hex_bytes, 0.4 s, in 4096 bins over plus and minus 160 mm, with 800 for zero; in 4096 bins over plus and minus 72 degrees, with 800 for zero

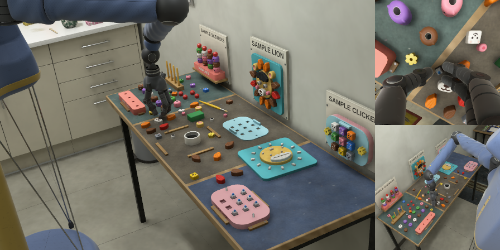R -231 905 1949, -1 100 0, 86 0 -52, 18, tips 0 -21 177, 15 19 178, -15 20 178. Base. Camera 1735, -5 45 89, 99 11 0

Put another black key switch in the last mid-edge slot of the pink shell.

7F97FC842800800800E22800800800800800800800800800800800800
